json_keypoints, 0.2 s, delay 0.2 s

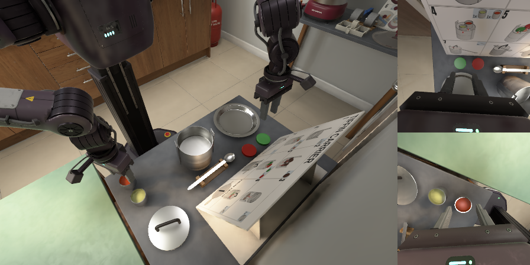R 367 -254 70, 0 0 -100, -94 -34 0, 57. L 587 191 157, 12 -2 -99, -17 -98 0, 39. Camera 734 -273 612, -44 43 -78, 72 69 -3
{"right": {"points": [367.0, -254.1, 189.6, 403.8, -240.9, 69.7, 331.0, -267.3, 69.5]}, "left": {"points": [572.4, 193.2, 276.0, 582.0, 162.1, 156.8, 592.2, 220.1, 157.1]}}

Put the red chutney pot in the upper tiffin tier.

{"right": {"points": [368.3, -252.4, 189.9, 405.2, -239.1, 70.1, 332.3, -265.4, 69.8]}, "left": {"points": [572.7, 193.6, 275.7, 582.3, 162.4, 156.6, 592.6, 220.5, 156.8]}}
